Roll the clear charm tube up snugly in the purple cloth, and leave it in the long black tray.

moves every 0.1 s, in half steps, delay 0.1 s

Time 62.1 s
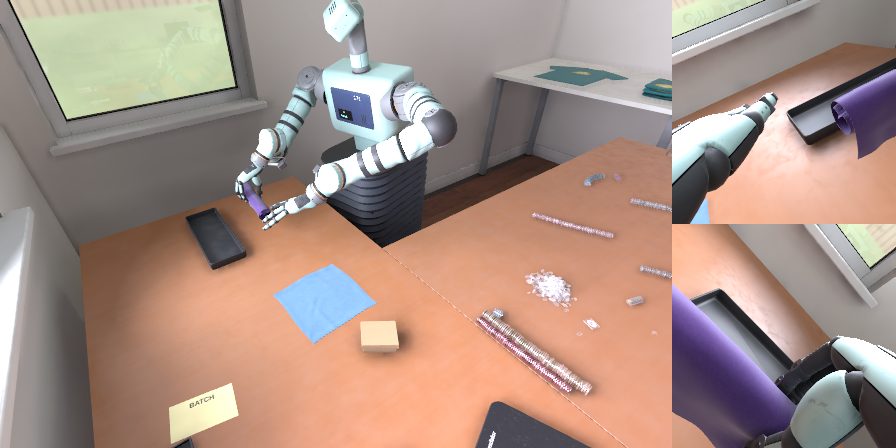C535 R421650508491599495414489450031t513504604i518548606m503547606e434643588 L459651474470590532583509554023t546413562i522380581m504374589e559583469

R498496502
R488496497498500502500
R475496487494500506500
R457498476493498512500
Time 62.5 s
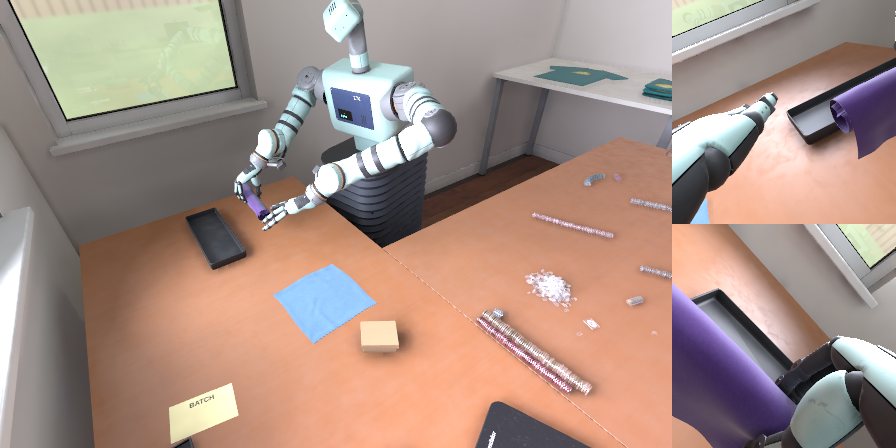C535 R420651507490599494414489450031t513504604i518548606m503547606e433642588 L459651473470590532583509554023t546413562i522380581m504374589e559583469

R438498465491498517500 Lm500501500
R426500460489498517500
R422500458487498519500e460454496 Lm500497496
R420498456485498521500e468454492
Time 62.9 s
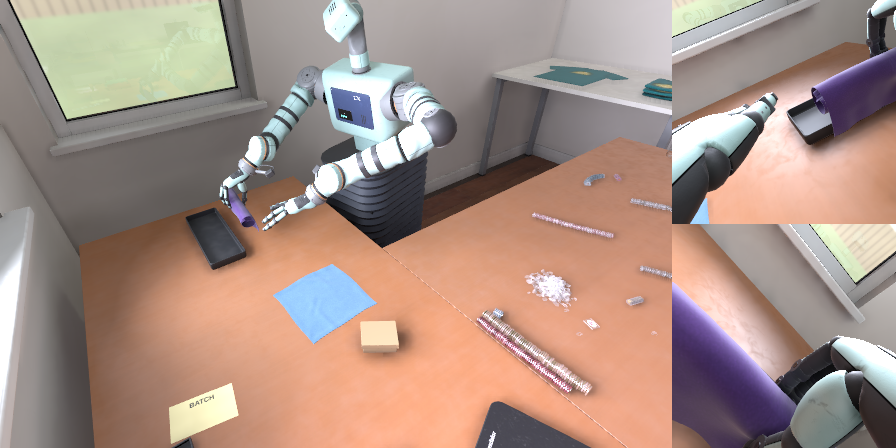C535 R407651499480597489416477450031t513504604i518548606m503547606e425635588 L458651473470590532583509554022t546413562i522380581m504376591e559583469

R420498456485498521500e479458485
R420498456485496521500e489460481
R422498456487496519500e497460472
R428498462487498519500e506462466
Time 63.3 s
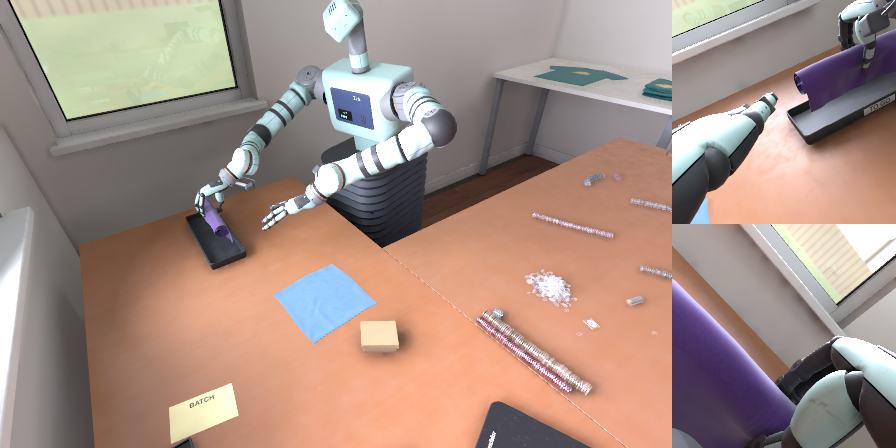C535 R389652489465591479422459452030t513504604i518547606m503547606e420626585 L458651473470590532583509554023t546413562i522380581m504374589e559583469

R438500465489498517500e514468463 Lm500501500
R457498474491498513500m500494497 Lm500497496
R473498487494498508500
R488494497
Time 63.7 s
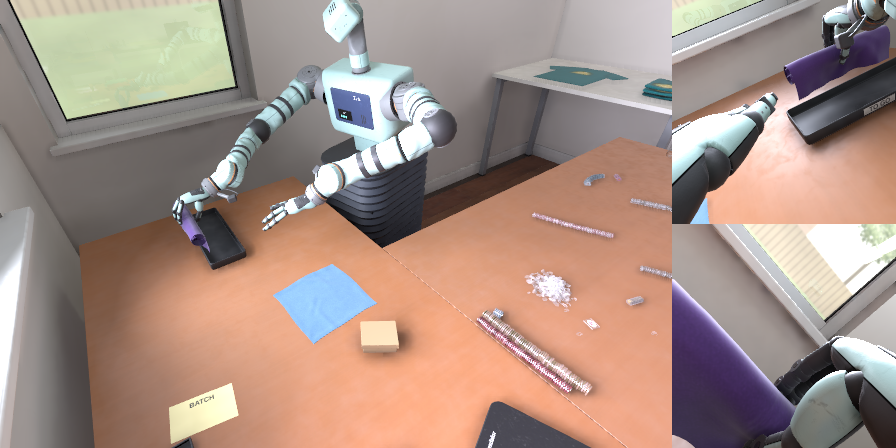C535 R375652481455585472428447455030t513505604i518547606m503547606e422620578 L458651473470590532583509554022t546413562i522380581m504375591e559583469

hold
R500496504498500500500
Lm500501500
R502496504
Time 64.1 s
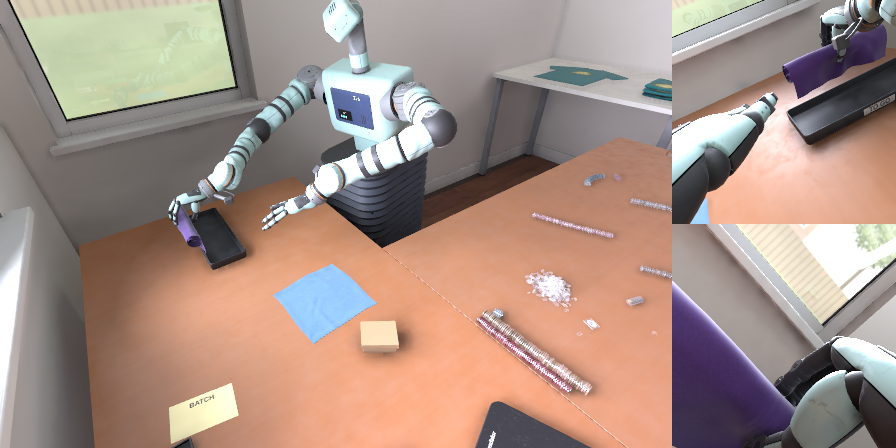C535 R373652480454584471429446455030t513504604i518547606m503547606e423619577 L459651473470590532583509554023t546413562i522380581m504373589e559583469

Lm500497496
hold
hold
R494514500
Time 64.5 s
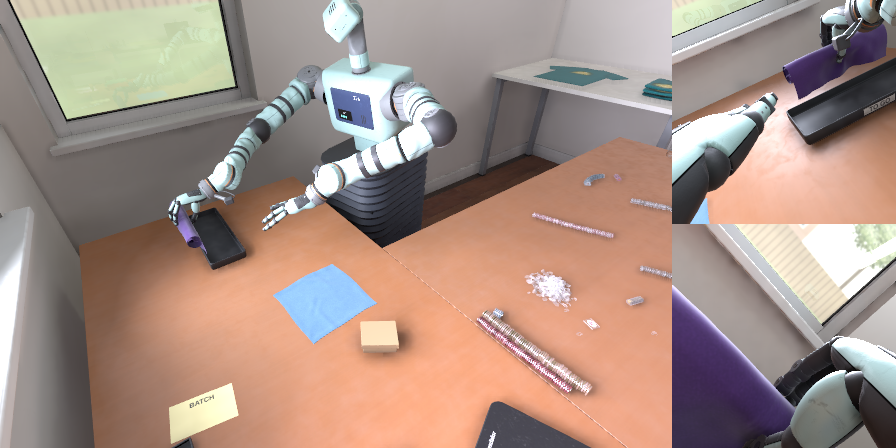C535 R373652480454584471429446455030t513504604i518547606m503547606e423619577 L458651473470590532583509554023t546413562i522380581m504375590e559583469

R492532498t501517499
R510536507 Lm500501500
R529530523 Lm500497496
R540522530502500498500
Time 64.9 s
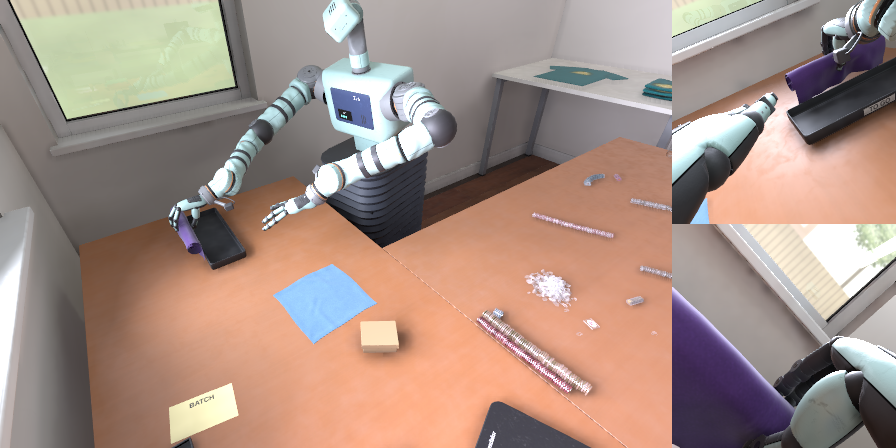C535 R373658479454584471429446455030t513504604i518547606m503547606e425620575 L458651473470590532583509554023t546413562i522380581m504374590e559583469

R544518534504500494500
R540520528507500488500
R529524521513500481500e498504506
R525522519515500477500 Lm500501500
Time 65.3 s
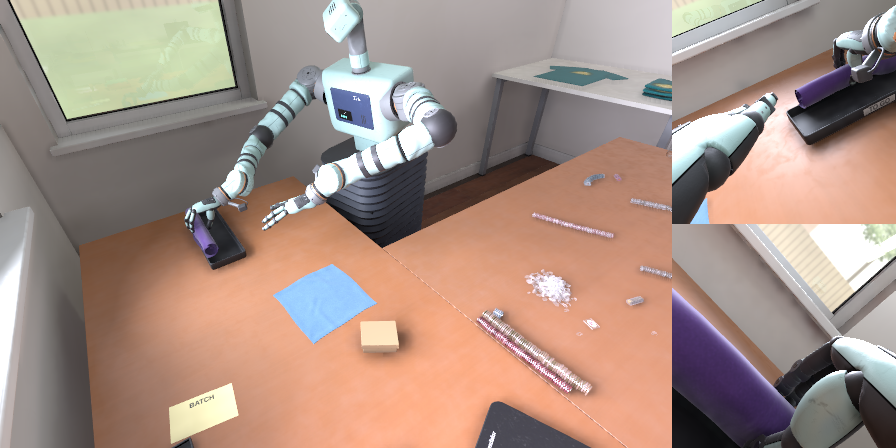C535 R381664485458587473427450453030t513504604i518547606m503547606e423628583 L458651474470590532583509554023t546413562i522380581m504374589e559583469

R525518519515500477500
R523512517513500479500 Lm500497496
R519508515513500481500
R515506511509500485500
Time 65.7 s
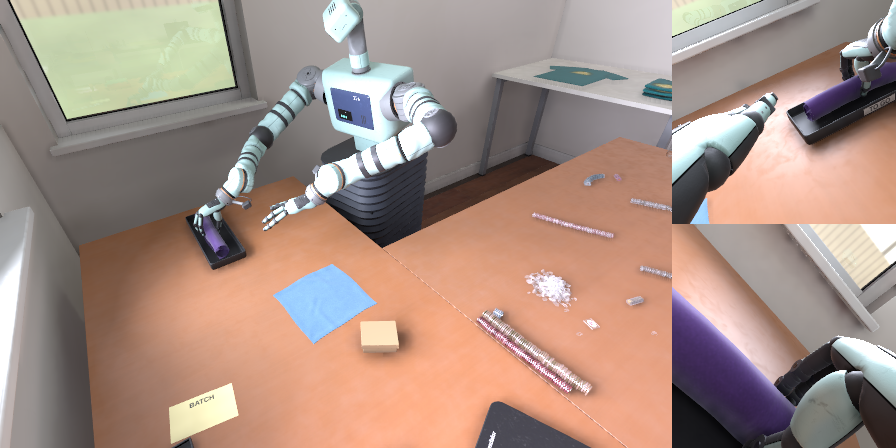C535 R387669489473595483420468449030t513504604i518547606m503547606e423629584 L458651473470590532583509554022t546413562i522380581m504376591e559583469

R513506509505500490500
R506502508504500494500
Lm500501500
Lm500497496
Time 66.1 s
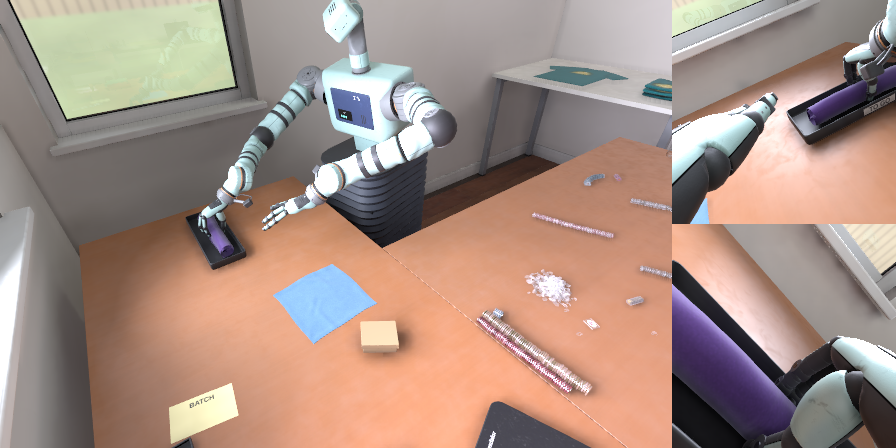C535 R390671490481597488418478448030t513504604i518547606m503547606e423629583 L458651473470590532583509554023t546413562i522380581m504374589e559583469

hold
R502496502t501516499i500490497m501494498
Rt500514500i500497499m501501499
Rt500509500i500511500m500509500
Rt500506500i499519499m500518500 Lm500501500
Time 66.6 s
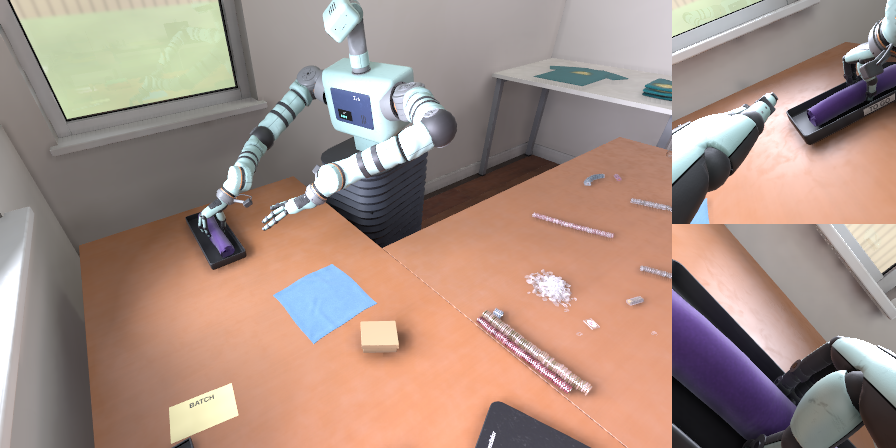C535 R390671490481597488418478448030t513505604i518548606m503548606e423629583 L458651473470590532583509554023t546413562i522380581m504374589e559583469

Rt500503500i499519499m500514499
Ri500513499m501514499 Lm500497496
Ri500505500m500507499
hold
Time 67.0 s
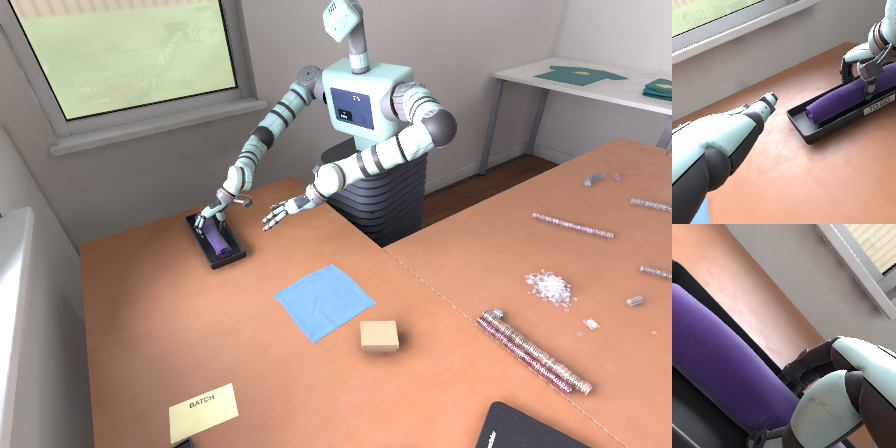C535 R390671490481597488418478448043t513510604i517568605m503565605e423629583 L459651473470590532583509554022t546413562i522380581m504376591e559583469

R500494504
R500478504
R500458504 Lm500501500
R500446504 Lm500497496
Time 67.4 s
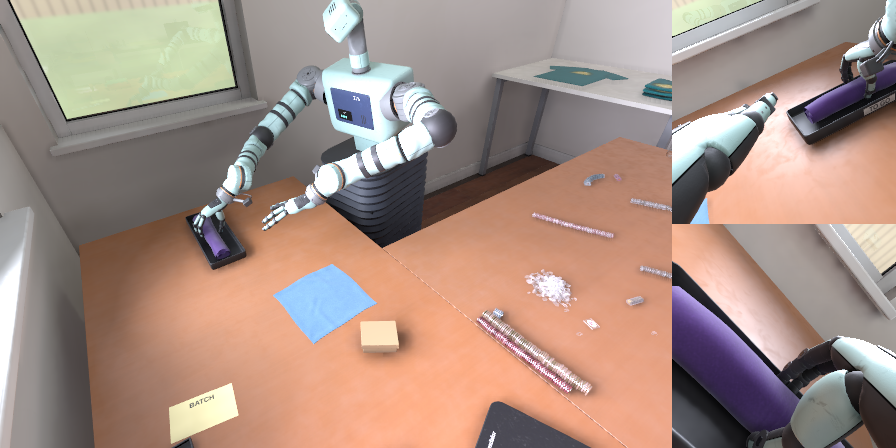C535 R390669490481598488418478447046t512510604i518569606m503569605e423628583 L458651473470590532583509554023t546413562i522380581m504374589e559583469

R504440506
R511440519e485490511
R522444537
R535450556 L500496504
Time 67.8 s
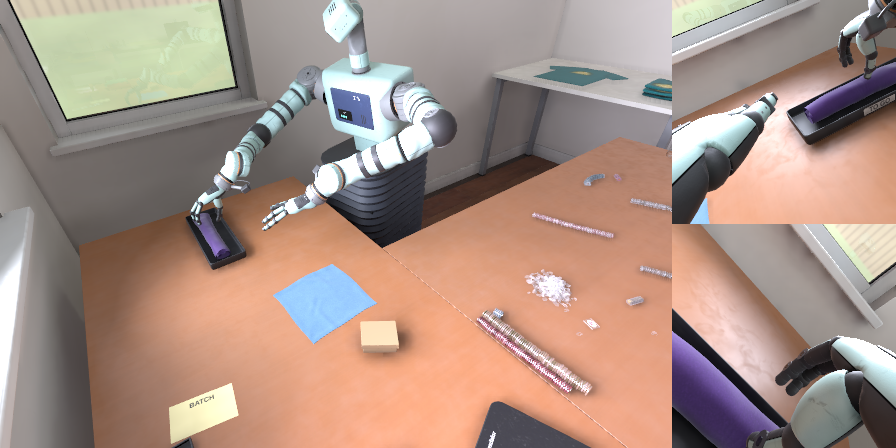C535 R391658492481597488418478448046t512510604i518569606m503569605e420626585 L459651473470590532583509554023t546413562i522380581m504374589e559583469

R544454572 Lm500501500
R546458576
R544462570e498526536 Lm500497496
R533472554
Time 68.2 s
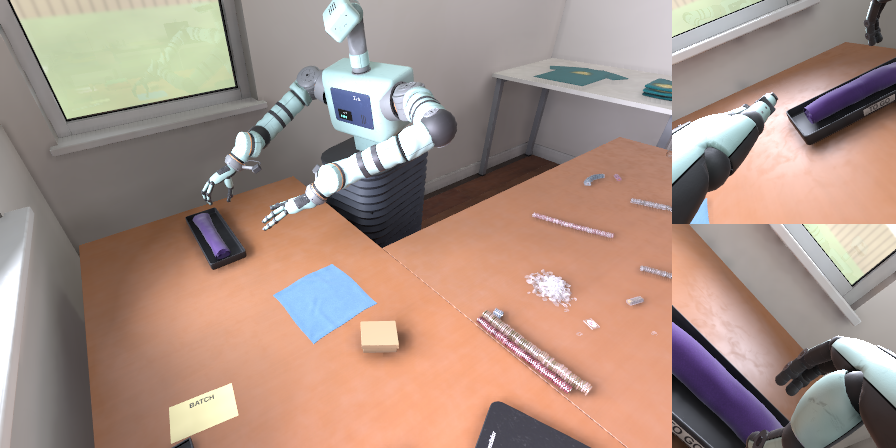C535 R399648506481597487418477447046t512510604i518569606m503569605e418633595 L458651473470590532583509554022t546413562i522380581m504376591e559583469

R522482535
R511490517
hold
Lm500501500
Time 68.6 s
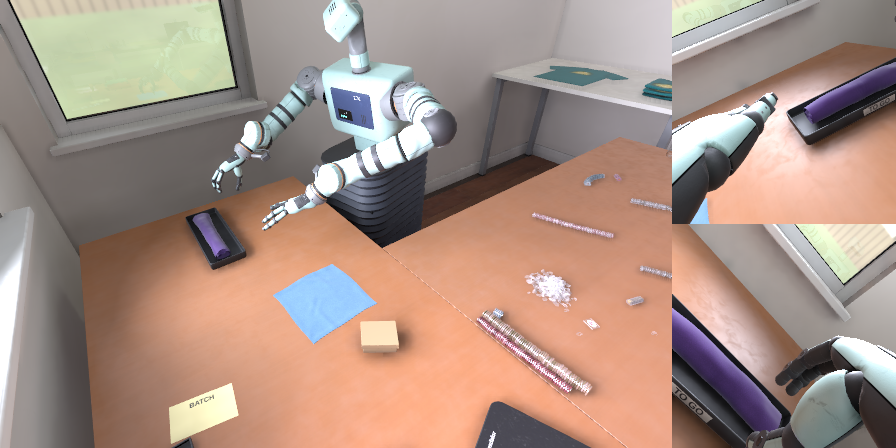C535 R404644514481597488418477447046t512510604i518569606m503569605e418636599 L458651473470590532583509554023t546413562i522380581m504374589e559583469

Lm500497496
hold
hold
R502496502
hold
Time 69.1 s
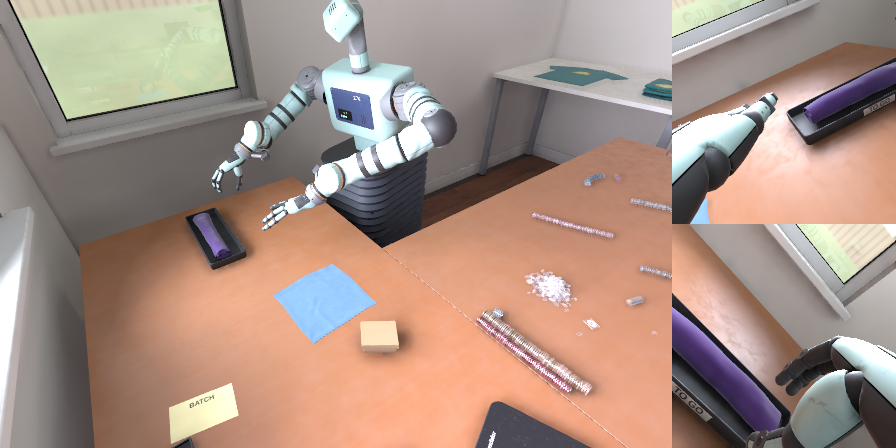C535 R404644514481598488418478448046t512510604i518569606m503569605e419636599 L458651473470590532583509554023t546413562i522380581m504374589e559583469

R502496502 Lm500501500
hold
Lm500497496
hold
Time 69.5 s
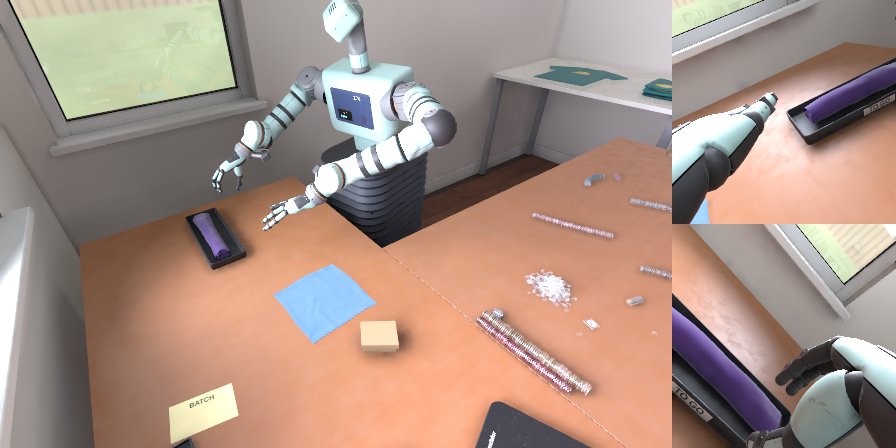C535 R405643513481597488418478448046t512510604i518569606m503569605e419636598 L458651473470590532583509554022t546413562i522380581m504376592e559583469

hold
hold
hold
Lm500501500
Lm500497496
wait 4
Lm500501500
hold
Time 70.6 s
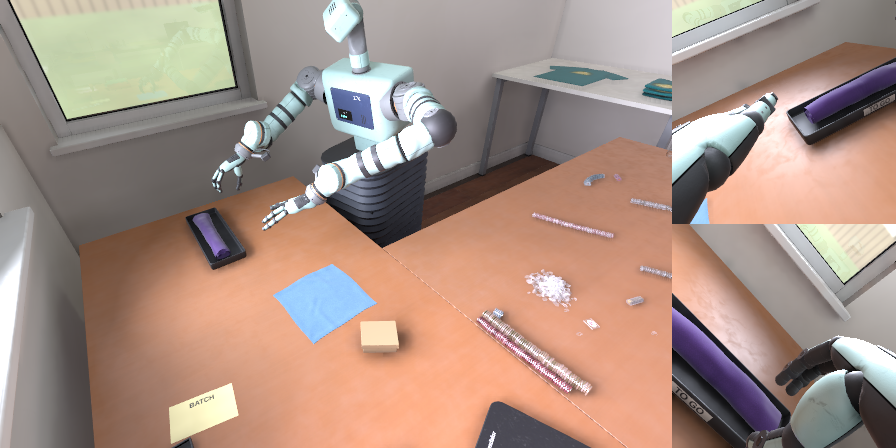C535 R405644513481598488418478448046t512510604i518569606m503569605e419636598 L458651473470590532583509554023t546413562i522380581m504374589e559583469

Lm500497496
